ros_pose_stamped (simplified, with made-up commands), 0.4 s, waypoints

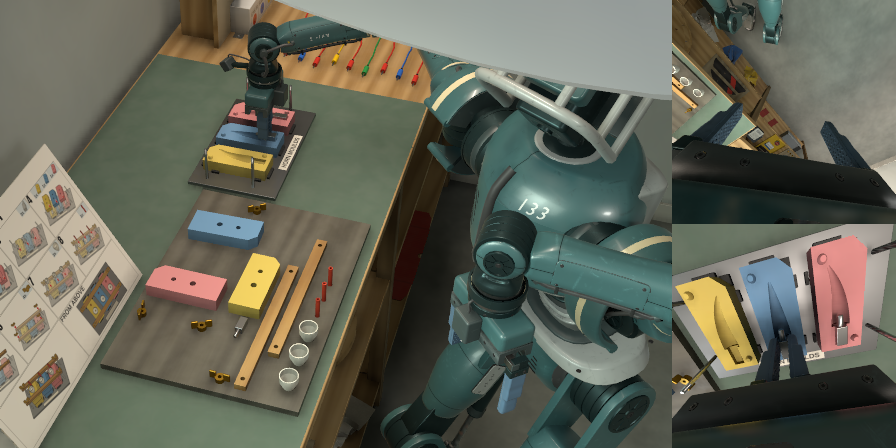R 243 -662 54, 0 0 -100, -64 -77 0, 13. L 323 263 345, 0 0 -100, 0 100 0, 110. Base. Camera 879 947 1336, -34 -67 -66, -91 42 4
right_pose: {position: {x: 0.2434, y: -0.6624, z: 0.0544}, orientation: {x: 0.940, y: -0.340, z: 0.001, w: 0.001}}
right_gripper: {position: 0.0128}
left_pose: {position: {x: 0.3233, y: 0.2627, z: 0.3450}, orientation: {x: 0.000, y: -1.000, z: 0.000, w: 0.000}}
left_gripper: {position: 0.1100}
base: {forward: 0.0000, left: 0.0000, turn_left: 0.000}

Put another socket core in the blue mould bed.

right_pose: {position: {x: 0.2431, y: -0.6624, z: 0.0487}, orientation: {x: 0.940, y: -0.340, z: 0.001, w: 0.001}}
right_gripper: {position: 0.0000}
left_pose: {position: {x: 0.3233, y: 0.2628, z: 0.3450}, orientation: {x: 0.000, y: -1.000, z: 0.000, w: 0.000}}
base: {forward: -0.0003, left: -0.0004, turn_left: 0.000}
